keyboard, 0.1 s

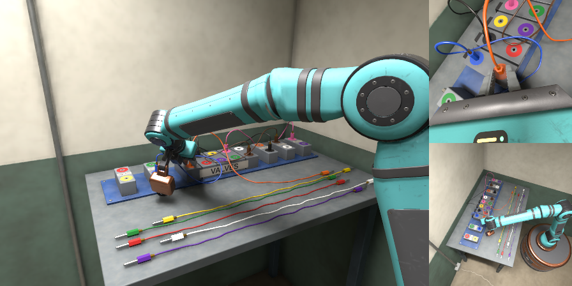R -85 378 905, 26 72 64, 92 1 -39, 24. Base. Camera 452, 0 32 95, 100 0 0

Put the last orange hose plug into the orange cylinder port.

> a1 r1 s1 z5
